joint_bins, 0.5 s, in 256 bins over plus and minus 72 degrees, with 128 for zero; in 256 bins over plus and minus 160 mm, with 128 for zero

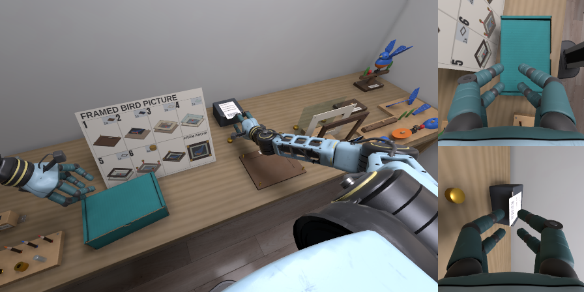R joints 9 64 -37 89 -31 -26 104, 585 -471 101, 91 -20 -35, 34 -8 94, 19, tips 19 -18 132, 19 18 131, -19 18 131, -19 -18 131. L joints 70 35 -74 71 100 -74 23, 560 116 165, -4 -50 -87, -99 11 -2, 22, tips 19 19 131, 19 -19 131, -19 -19 131, -19 19 131. Torso joints 760. Base. Head -34 49. Camera 119 -46 657, 54 -37 -75, -56 -83 0

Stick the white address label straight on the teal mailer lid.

127 127 129 127 126 129 129 44 128 128 128 128 128 128 128 128 128 128 128 128 128 128 128 128 128 128 128 51 128 128 128 128 128 128 128 128 128 128 128 128 128 128 128 128 128 128
